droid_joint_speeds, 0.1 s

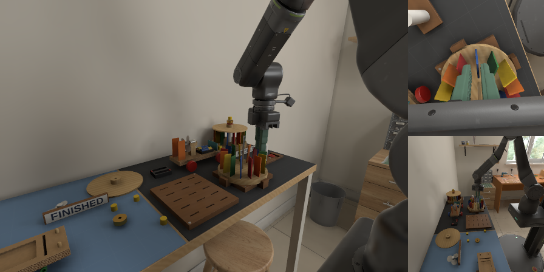R joints 18 38 96 0 46 95, 468 -199 900, 0 0 -100, -92 39 0, 13. Torso joints 458. Base. Camera 93 339 1117, 75 -60 -28, -63 -78 0

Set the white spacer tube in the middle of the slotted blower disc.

[0.20, 0.00, -0.44, 0.00, 0.45, -0.29, 0.75, -0.001, 0.000, 0.000, 0.00]
